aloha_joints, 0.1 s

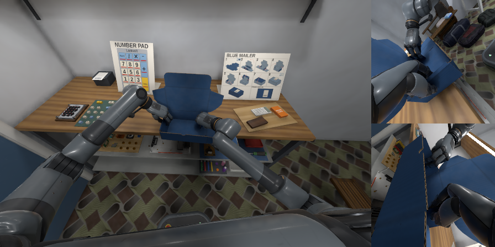R joints 4 38 -31 119 12 -42 -7, 569 -144 903, 55 -11 -83, 58 76 28, 0, tips 11 40 121, 24 51 124, 6 53 126, -14 43 56. L joints 42 34 -34 90 79 -79 -61, 591 76 915, 16 0 -99, 19 98 3, 10, tips 16 -47 122, 26 -73 124, 6 -73 124, -13 -41 59. Torso joints 682. Base. Head -6 49. Camera 124 -6 1433, 65 -7 -76, -10 -100 0
[0.739, 0.602, -0.602, 1.576, 1.376, -1.381, -1.069, 0.10, 0.016, -0.047, 0.122, 0.026, -0.073, 0.124, 0.006, -0.073, 0.124, -0.013, -0.041, 0.059, 0.078, 0.664, -0.547, 2.072, 0.205, -0.735, -0.123, 0.00, 0.011, 0.040, 0.121, 0.024, 0.051, 0.124, 0.006, 0.053, 0.126, -0.014, 0.043, 0.056, 0.682, 0.000, 0.000, 0.000, -0.100, 0.862]

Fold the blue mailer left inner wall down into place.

[0.748, 0.593, -0.605, 1.561, 1.376, -1.378, -1.072, 0.00, 0.021, -0.073, 0.109, 0.025, -0.061, 0.122, 0.006, -0.059, 0.120, -0.013, -0.042, 0.057, 0.081, 0.661, -0.556, 2.043, 0.220, -0.725, -0.126, 0.00, 0.019, 0.064, 0.110, 0.023, 0.035, 0.117, 0.006, 0.035, 0.116, -0.014, 0.043, 0.056, 0.681, 0.000, 0.000, 0.000, -0.102, 0.862]
